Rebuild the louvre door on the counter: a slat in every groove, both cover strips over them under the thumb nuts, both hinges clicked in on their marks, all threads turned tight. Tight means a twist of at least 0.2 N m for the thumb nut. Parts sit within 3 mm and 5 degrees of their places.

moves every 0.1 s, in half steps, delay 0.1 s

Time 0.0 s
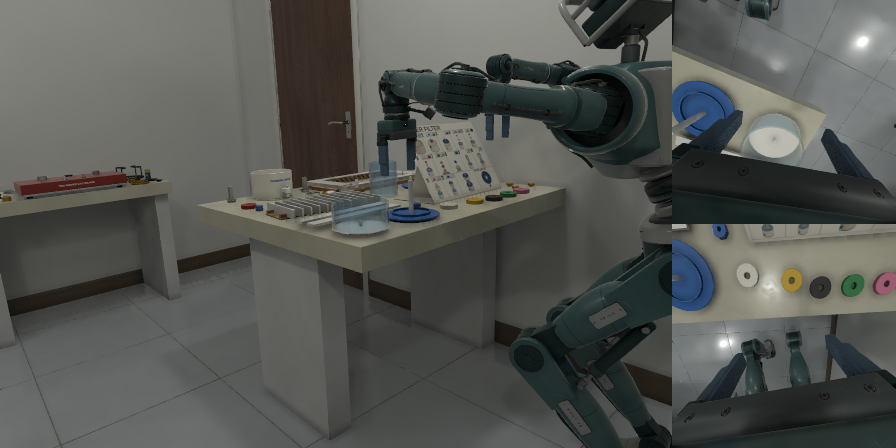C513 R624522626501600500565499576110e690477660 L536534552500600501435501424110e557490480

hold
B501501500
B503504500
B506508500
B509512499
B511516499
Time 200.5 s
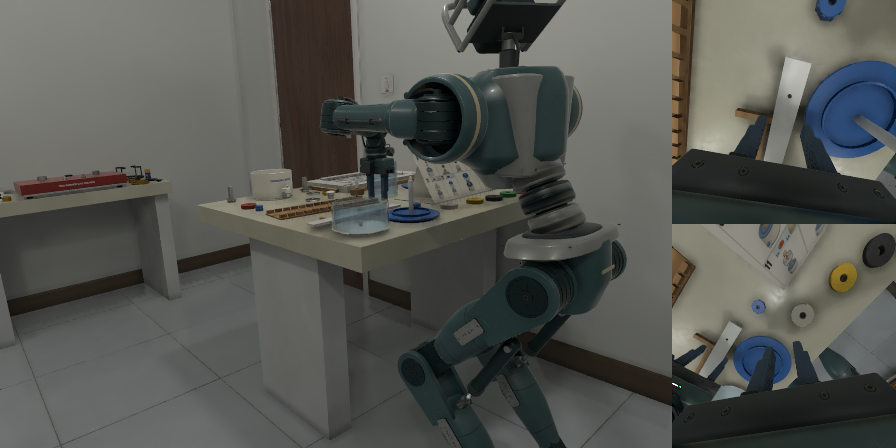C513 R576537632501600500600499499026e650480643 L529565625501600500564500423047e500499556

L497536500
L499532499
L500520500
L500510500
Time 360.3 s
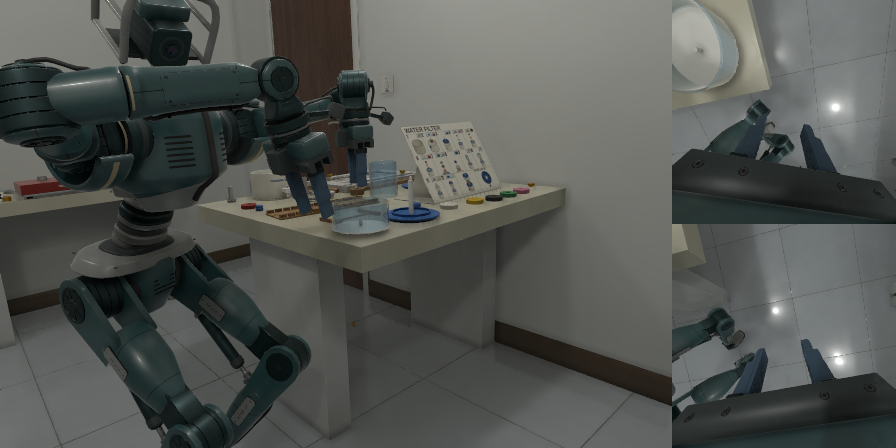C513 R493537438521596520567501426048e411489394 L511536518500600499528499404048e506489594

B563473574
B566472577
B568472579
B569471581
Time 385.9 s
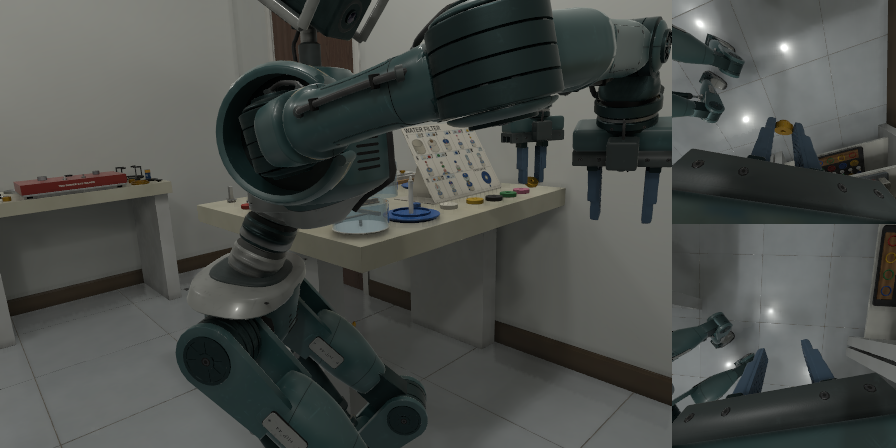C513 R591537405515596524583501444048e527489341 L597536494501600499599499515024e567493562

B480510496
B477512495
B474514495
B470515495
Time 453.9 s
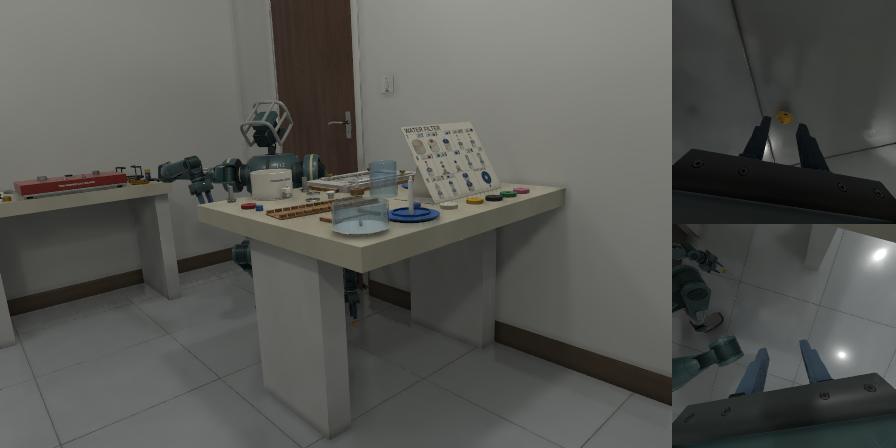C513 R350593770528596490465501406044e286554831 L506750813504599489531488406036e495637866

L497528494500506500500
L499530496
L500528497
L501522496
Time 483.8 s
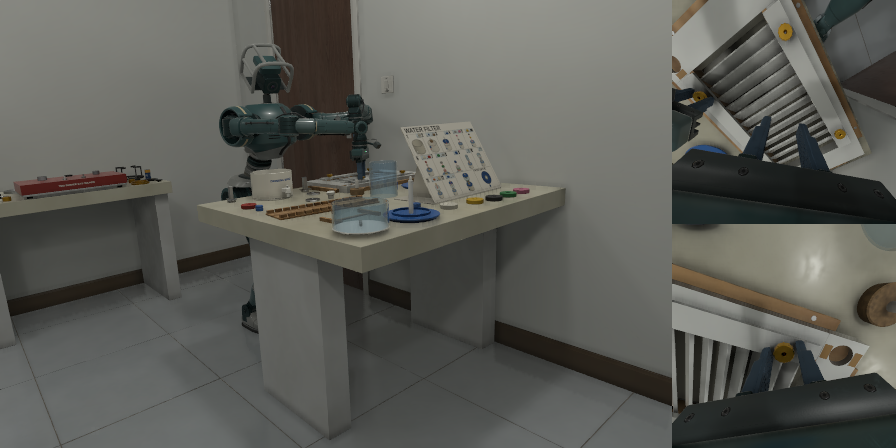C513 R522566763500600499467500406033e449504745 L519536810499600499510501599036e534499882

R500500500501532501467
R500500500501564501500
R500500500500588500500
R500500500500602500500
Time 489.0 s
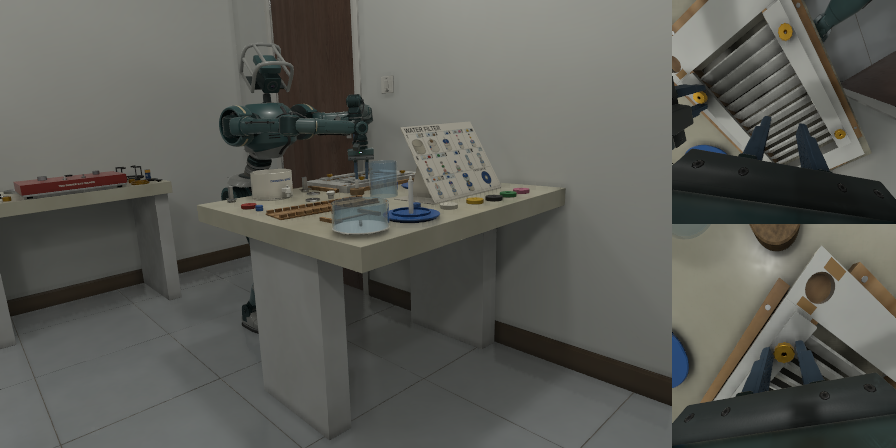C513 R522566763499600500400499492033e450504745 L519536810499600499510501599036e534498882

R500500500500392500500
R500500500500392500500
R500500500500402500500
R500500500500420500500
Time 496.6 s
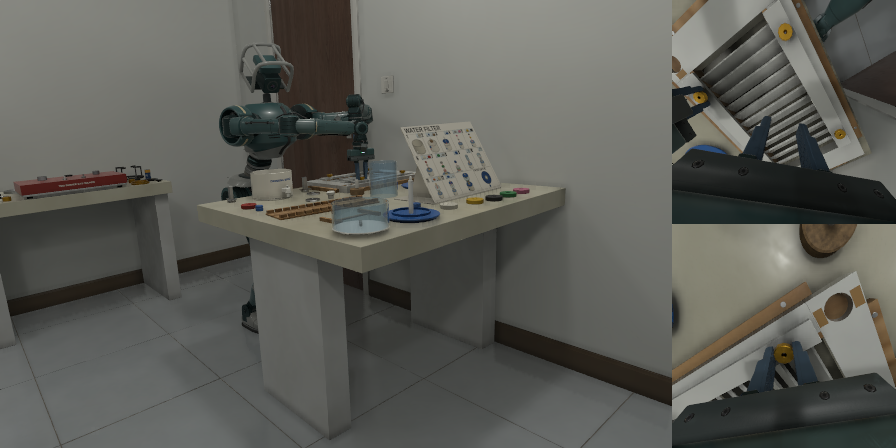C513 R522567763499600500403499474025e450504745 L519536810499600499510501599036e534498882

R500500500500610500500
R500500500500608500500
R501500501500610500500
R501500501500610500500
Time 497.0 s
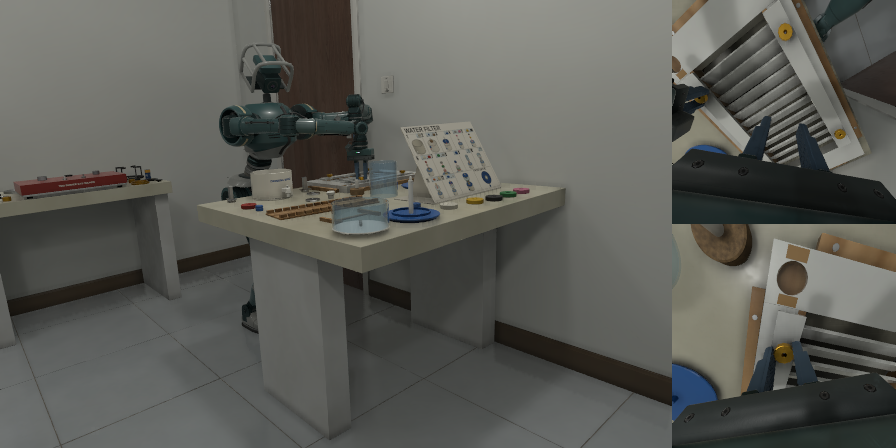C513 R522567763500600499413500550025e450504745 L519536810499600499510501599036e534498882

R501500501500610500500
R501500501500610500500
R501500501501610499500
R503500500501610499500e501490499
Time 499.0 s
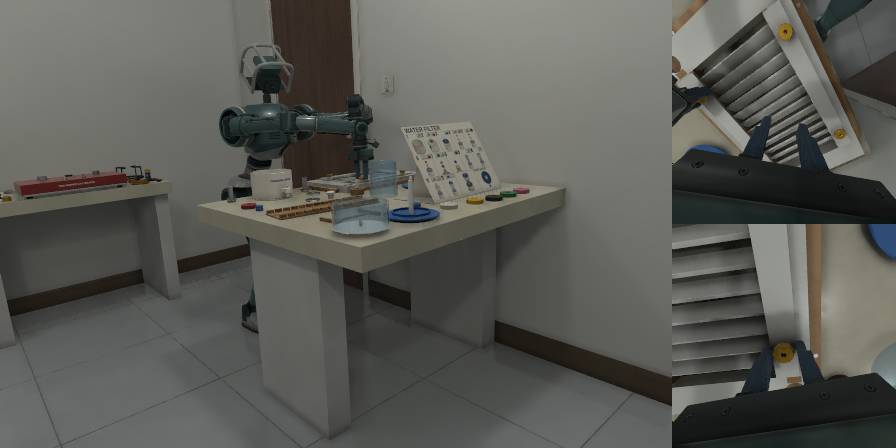C513 R522567763500600499577500436034e450501746 L519536810499600499510501599036e534499882

R500500500500392500500
R500500500500390500500
R500500500500390500500
R500500500500390500500
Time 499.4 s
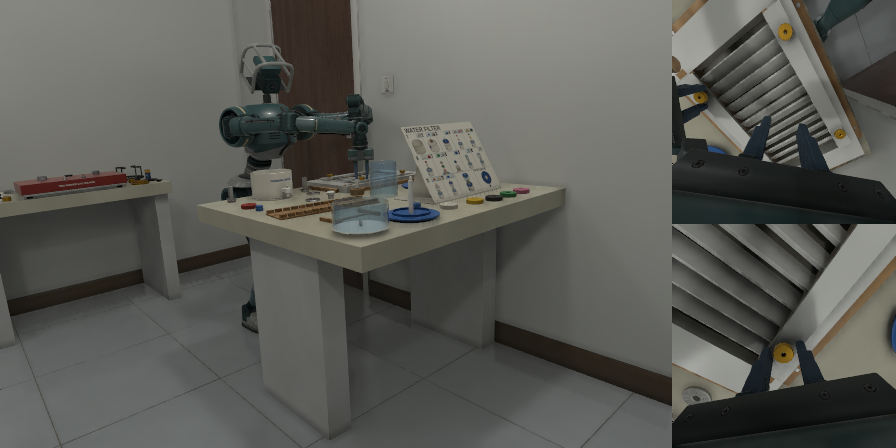C513 R522567763500600500600500506034e450502745 L519536810499600499510501599036e534499882

R500500500500390500500
R500500500499390499500
R500500500499390499500
R500500500500390500500
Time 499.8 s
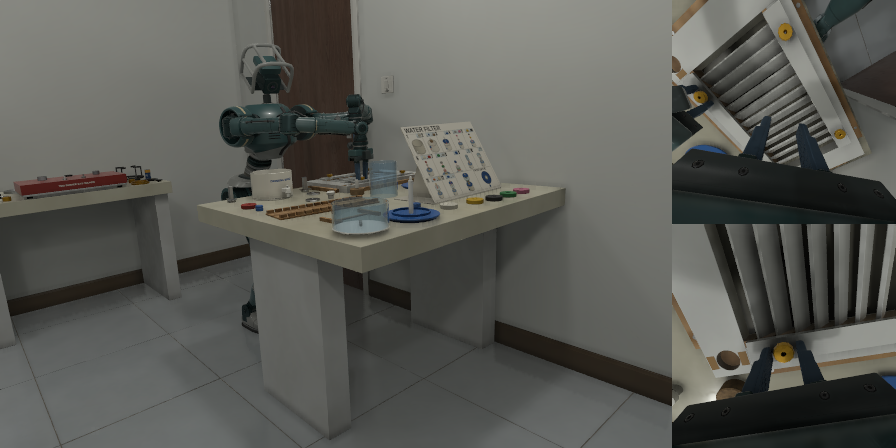C513 R522567763500600499566501575034e450502745 L519536810499600499510501599036e534499882

R500500500500392500500
R500500500500392500500
R500500500500390500500
R500500500500390500500
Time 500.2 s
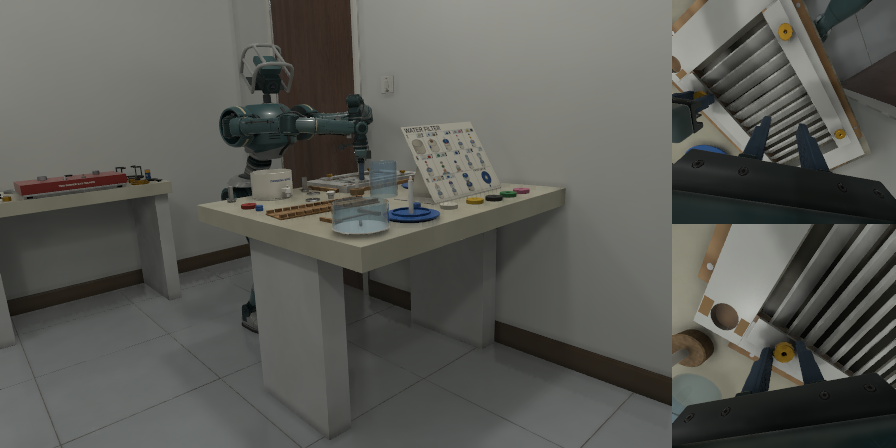C513 R522567763500600499494500600034e450503745 L519536810499600499510501599036e534499882

R500500500500390500500
R500500500499390499500
R500500500499390499500
R500500500500390500500
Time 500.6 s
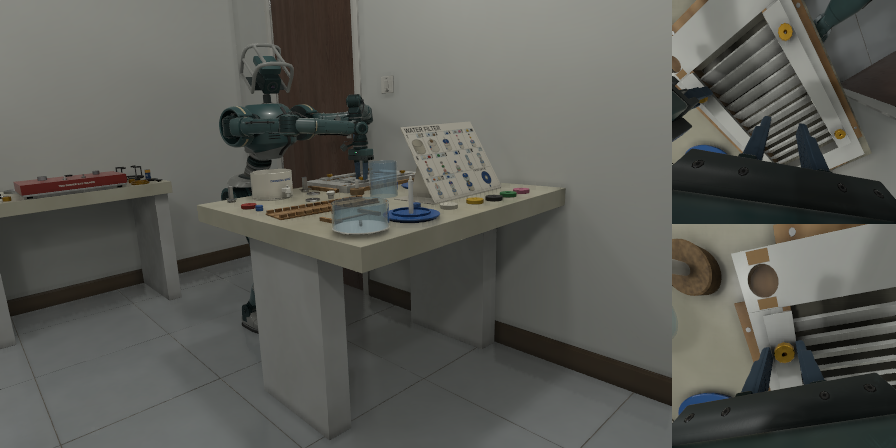C513 R522567763500600499425500566034e450504745 L519536810499600499510501599036e534499882

R500500500500390500500
R500500500500390500500
R500500500500390500500
R500500500500390500500
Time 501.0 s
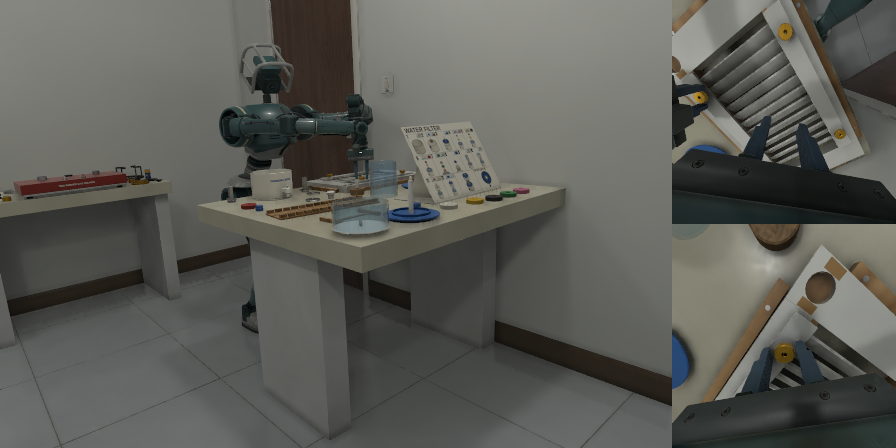C513 R522567763500600500400500492034e449504745 L519536810499600499510501599036e534499882

R500500500500390500500
R500500500500392500500
R500500500499404499500
R500500500499420499500
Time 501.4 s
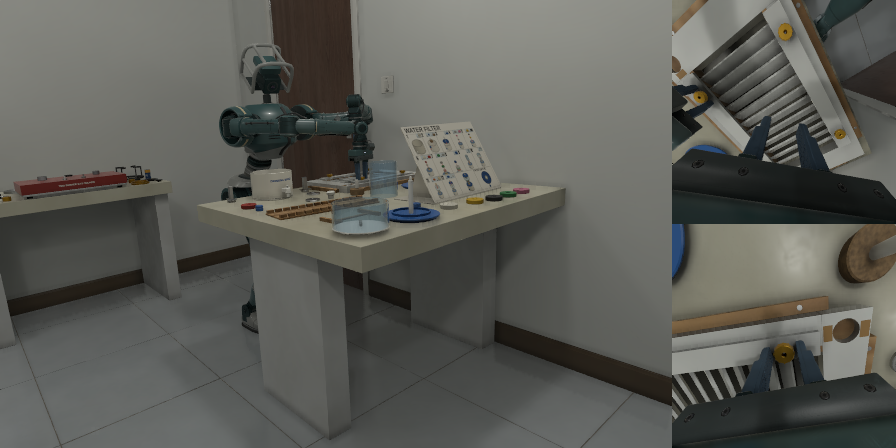C513 R522567763500600500435500424034e450504745 L519536810499600499510501599036e534499882

R500500500499452501500
hold
R500500500500498500500
hold
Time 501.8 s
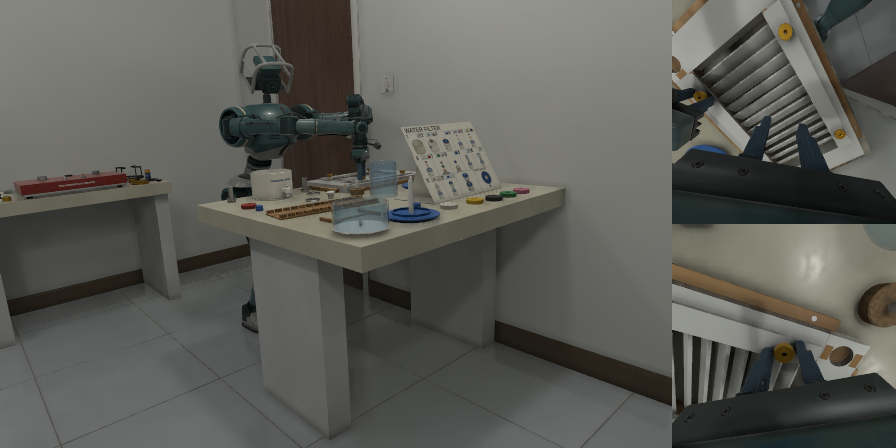C513 R522567763499600499468499405034e450504745 L519536810499600499510501599036e534499882

hold
R500500500500532500467
R500500500500564500500
R500500500500588500500
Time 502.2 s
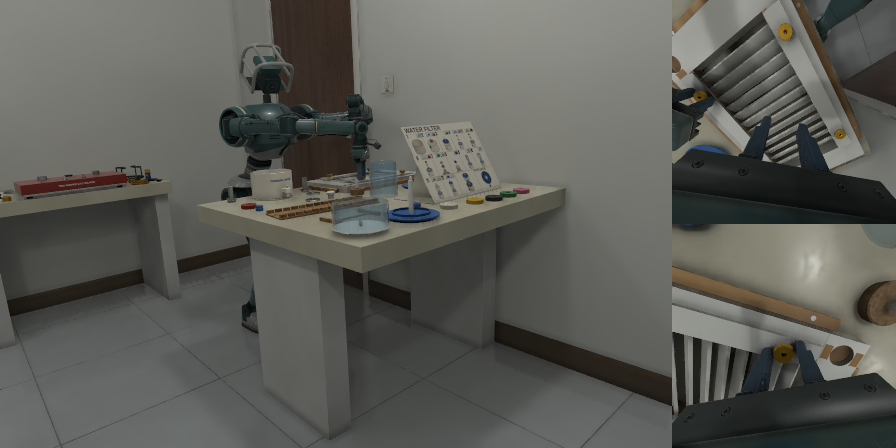C513 R522567763500600499454499411027e450504745 L519536810499600499510501599036e534499882

R500500500500602500500
R500500500500608500500
R500500500500610500500
R500500500500610500500
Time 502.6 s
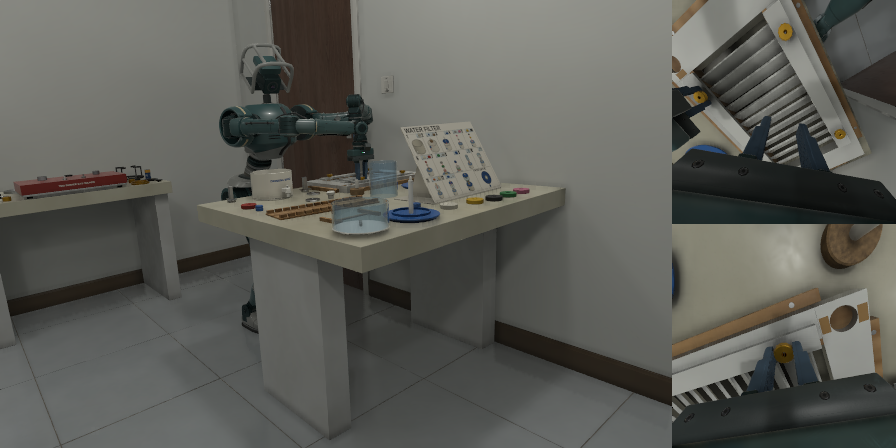C513 R522567763500600499411499455025e450504745 L519536810499600499510501599036e534499882

R500500500500610500500
R500500500500610500500
R500500500501610499500
R500500500501610499500
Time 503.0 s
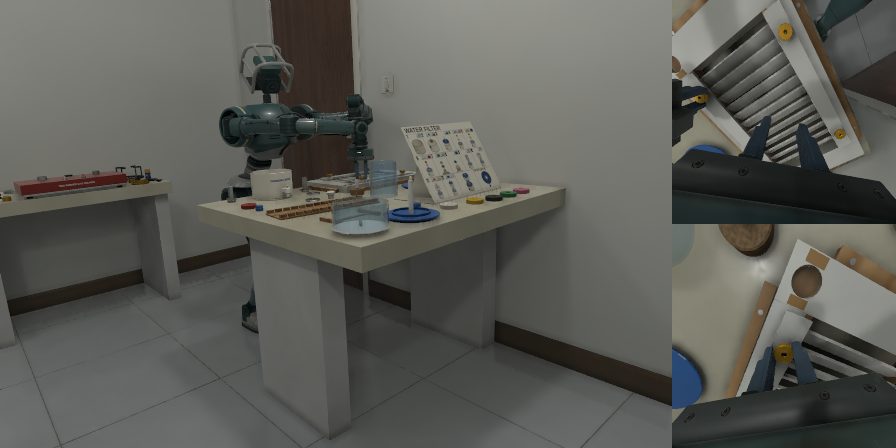C513 R522567763500600499409500541025e450504745 L519536810499600499510501599036e534499882

R500500500500610500500
R500500500500610500500
R500500500500610500500
R500500500501610499500
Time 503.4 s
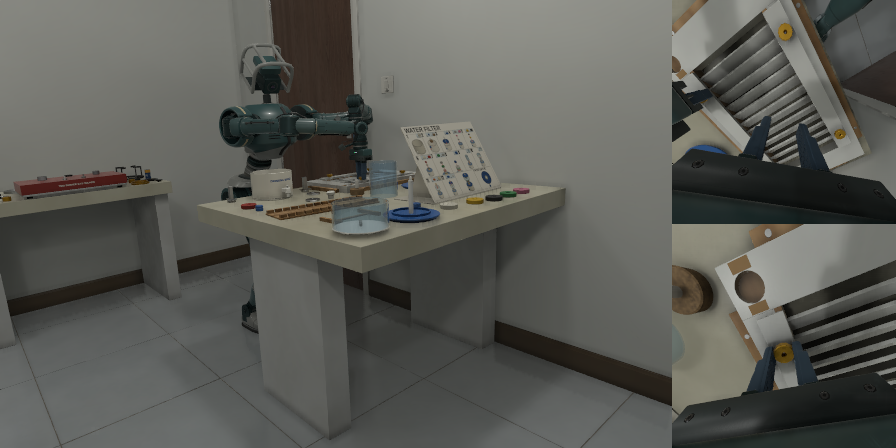C513 R522567763500600499456501590025e450504745 L519536810499600499510501599036e534499882

R500500500501610499500
R500500500501610501500e503490503
R500500500501610501500
R501500499501610499500
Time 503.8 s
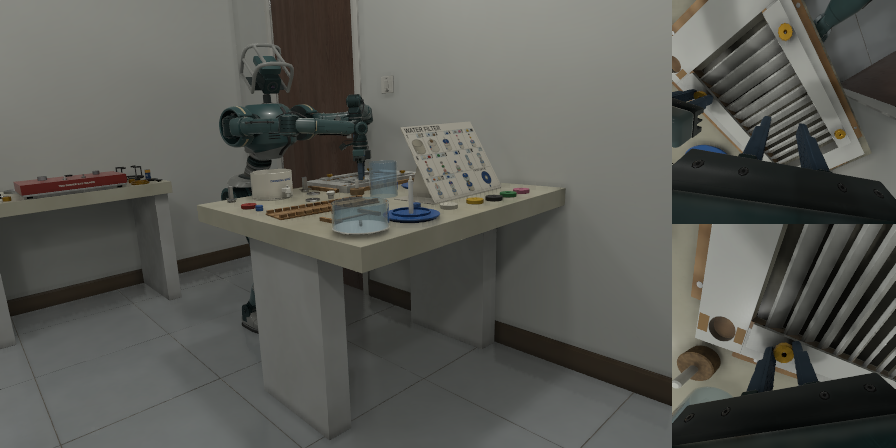C513 R521567763500600499533501595025e450503745 L519536810499600499510501599036e534499882

R501500499501610499500
R501500499501610499500
R501500499500610500500
R501500499500610500500
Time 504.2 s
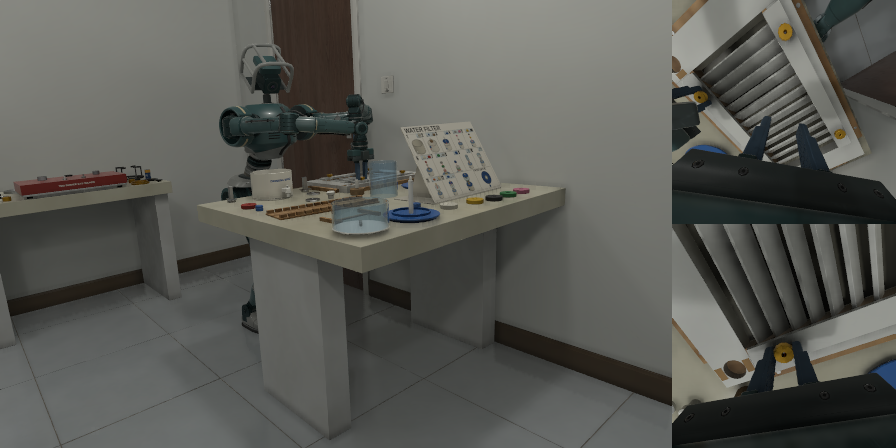C513 R522567763499600499590501544025e450502745 L519536810499600499510501599036e534499882

R500500500501610499500
R500500500501610499500
R500500500500608500500
R500500500500596500500
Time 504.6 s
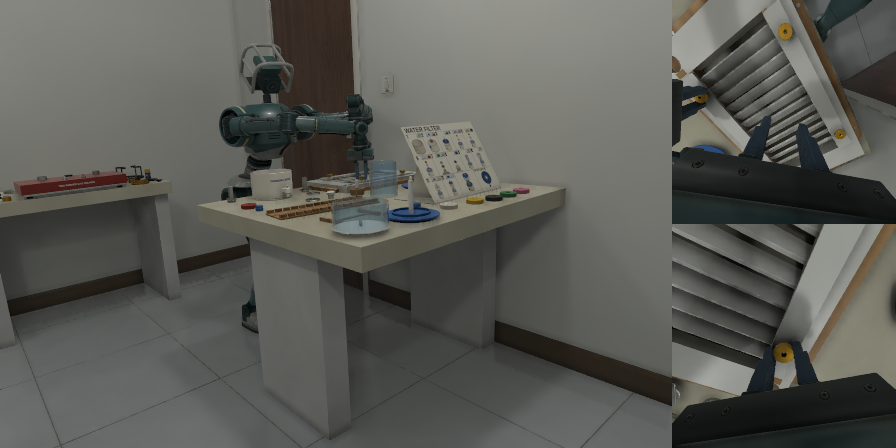C513 R522567763500600499594500467025e450501745 L519536810499600499510501599036e534499882

R500500500500574500510
R500500500500518500508
R500500500500458500500
R500500500500416500500
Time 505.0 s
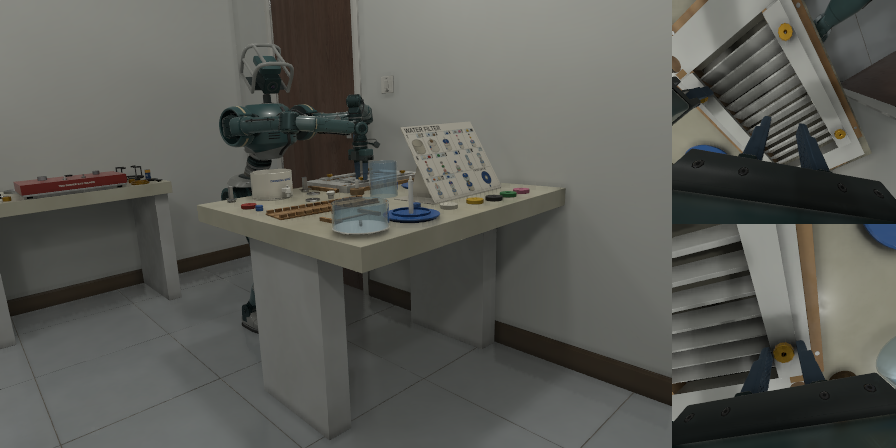C513 R522567763500600499569500427033e450501745 L519536810499600499510501599036e534499882

R500500500500398500500
R500500500500392500500
R500500500500390500500
R500500500500390500500
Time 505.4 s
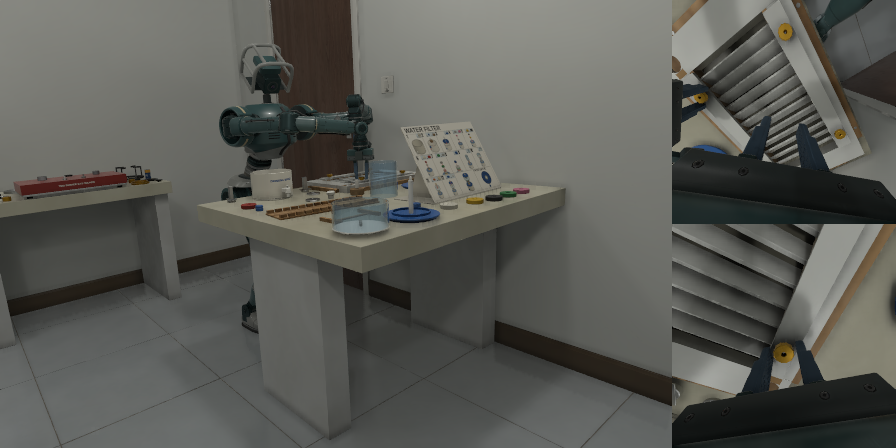C513 R522567763500600499599500486033e450502745 L519536810499600499510501599036e534499882

R500500500500390500500
R500500500500390500500
R500500500499390499500
R500500500499390499500
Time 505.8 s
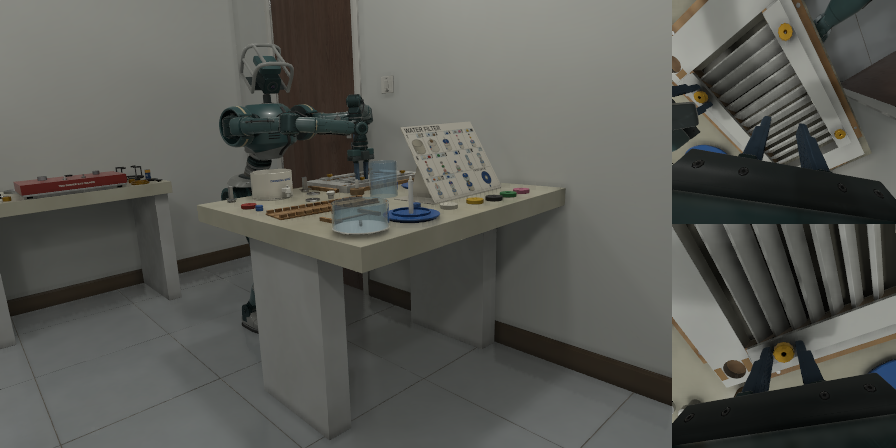C513 R522567763499600500580501560033e450502745 L519536810499600499510501599036e534499882

R500500500500390500500
R500500500500390500500
R501500501500390500500
R500500500500390500500
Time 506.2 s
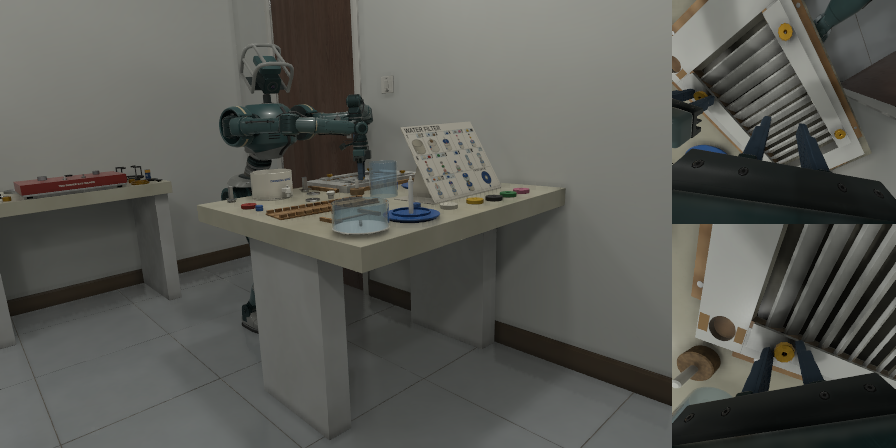C513 R522567763500600499513501599033e450503745 L519536810499600499510501599036e534499882

R500500500500390500500
R500500500500390500500
R500500500500390500500
R500500500500390500500
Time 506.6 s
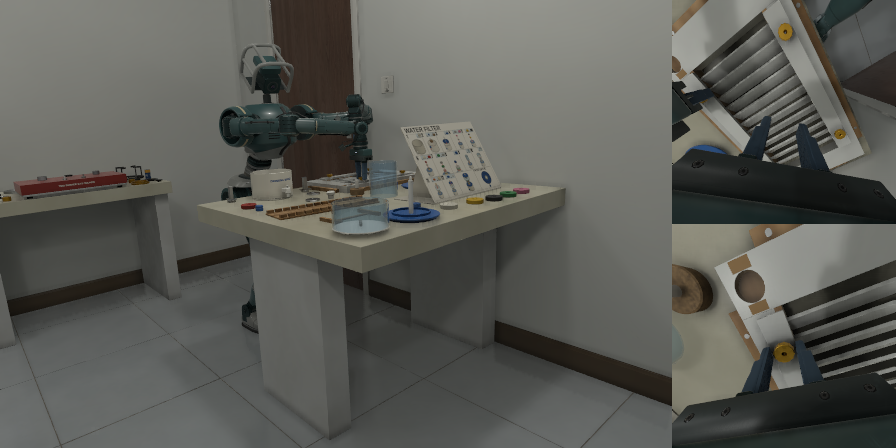C513 R522567763499600500439500579033e450503745 L519536810499600499510501599036e534499882

R500500500499392499500
R500500500499392499500
R500500500500390500500
R500500500500390500500
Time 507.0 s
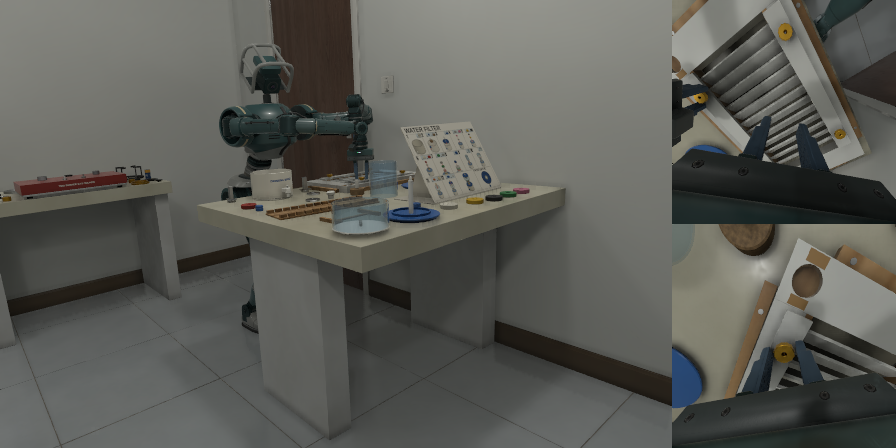C513 R522567763500600499401500512033e450504745 L519536810499600499510501599036e534499882

R500500500500390500500
R500500500500390500500
R500500500500394500500
R500500500500404500500
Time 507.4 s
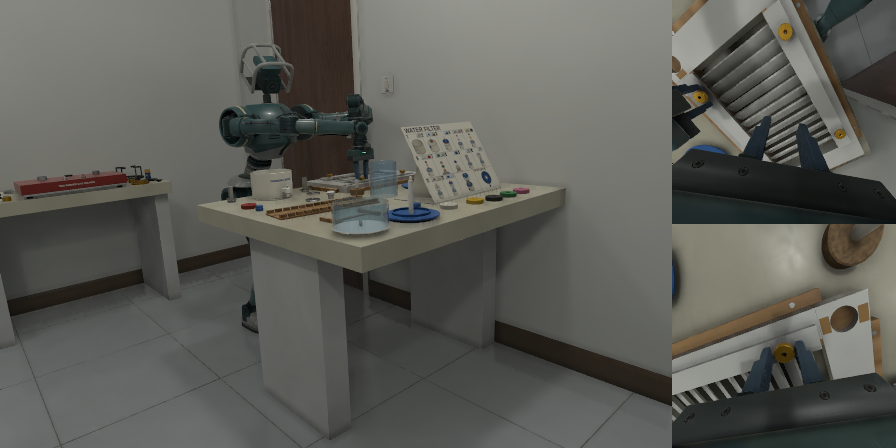C513 R522567763500600500422500438033e449504745 L519536810499600499510501599036e534499882

R500500500499420501500
R500500500500452500500
R500500500500482500500
hold
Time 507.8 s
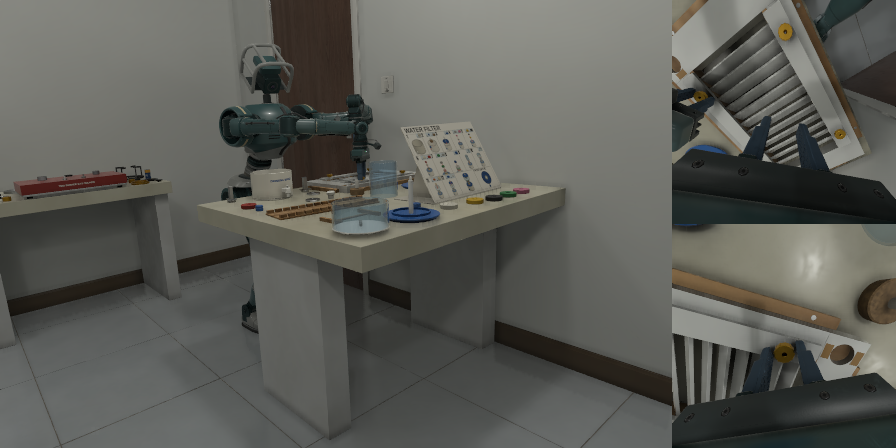C513 R522567763499600500466499406033e450504745 L519536810499600499510501599036e534499882

hold
R500500500500530500467
R500500500500562500500
R500500500500588500500
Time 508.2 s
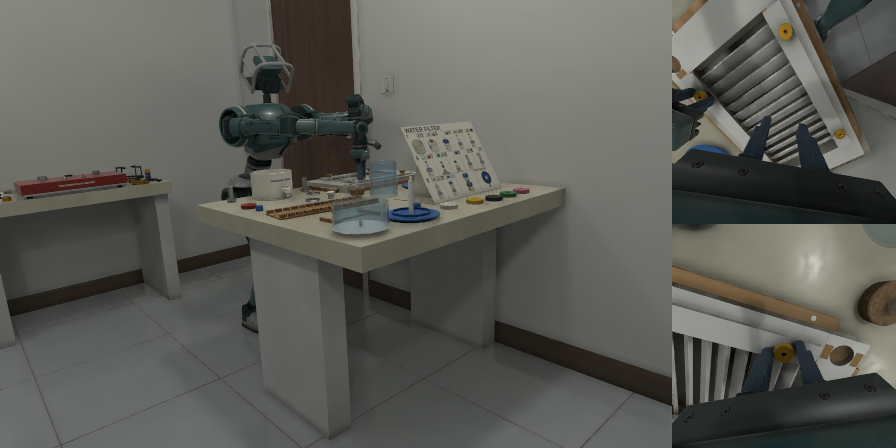C513 R522567763499600500461499408029e450504745 L519536810499600499510501599036e534499882

R500500500500600500500
R500500500500606500500
R500500500500608500500
R500500500500608500500
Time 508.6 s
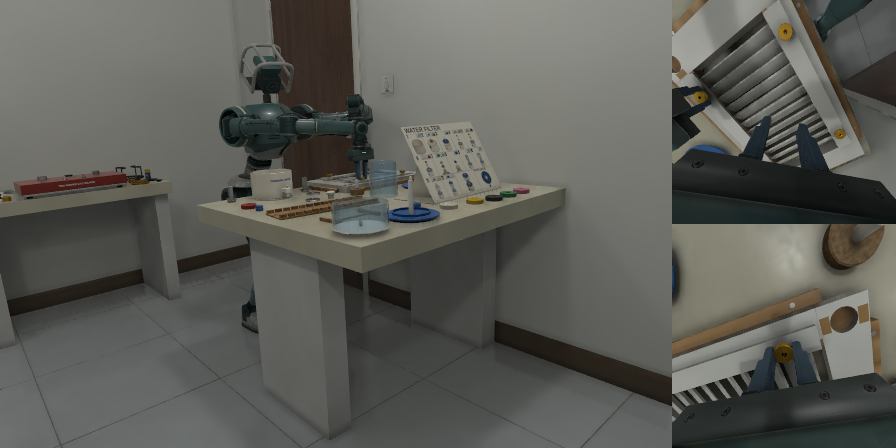C513 R522567763500600500411499454024e450504745 L519536810499600499510501599036e534499882

R500500500500608500500
R500500500500608500500
R500500500500608500500
R500500500500608500500
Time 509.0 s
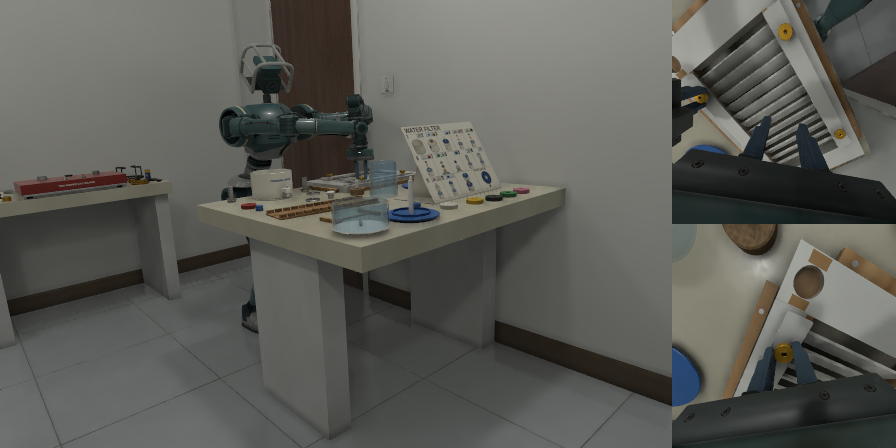C513 R522567763500600499404500529024e450504745 L519536810499600499510501599036e534499882

R501500501500608500500
R501500501500606500500
R501500501501606499500
R500500500501608499500
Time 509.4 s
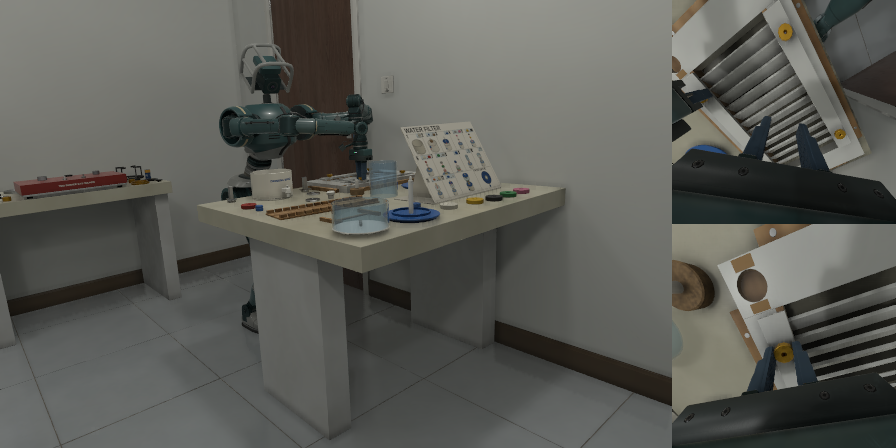C513 R521567763500600499452501588024e450504745 L519536810499600499510501599036e534499882

R500500500503608500500
R500500500501608501500
R503500500501606501500e503490503
R501500499500596500500
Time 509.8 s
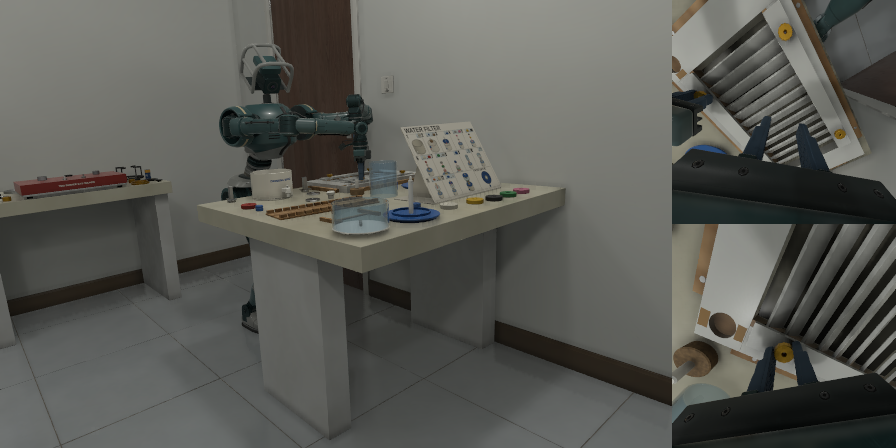C513 R521567763499600499527501596024e450504745 L519536810499600499510501599036e534499882

R501500499500580500500
R501500499500562500500
R501500499500548500500
R501500499500542500500
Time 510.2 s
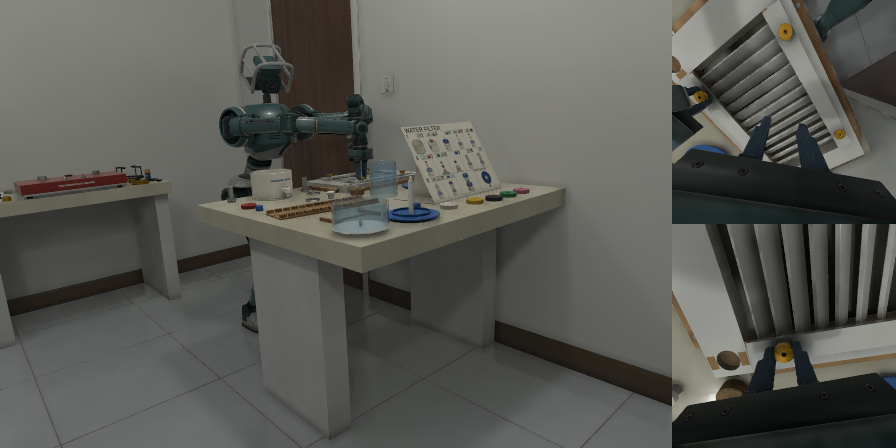C513 R521567763499600500576501565024e450502745 L519536810499600499510501599036e534499882

R501500499500540500500
R500500500500498500500
hold
hold
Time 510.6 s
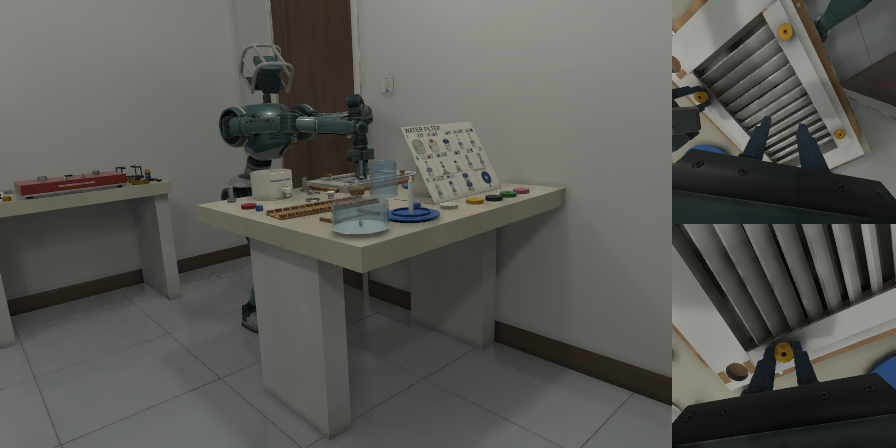C513 R522567763499600500587501550024e450502745 L519536810499600499510501599036e534499882

hold
hold
R500500500500514500500
R500500500500528500500
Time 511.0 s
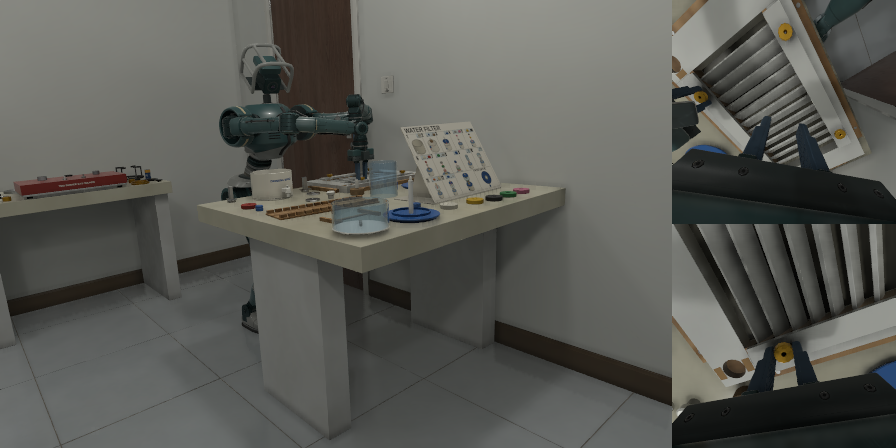C513 R522567763499600500585501553024e450502745 L519536810499600499510501599036e534499882

R500500500500526500500
hold
hold
R500500500500504500512
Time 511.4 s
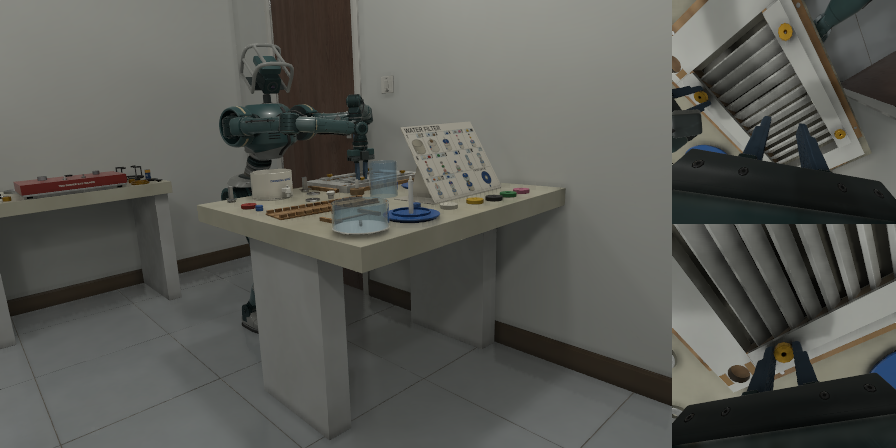C513 R522567763499600500591501542024e450502745 L519536810499600499510501599036e534499882

hold
R500500500500502500500
hold
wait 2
R500484500 L489502491500504500508
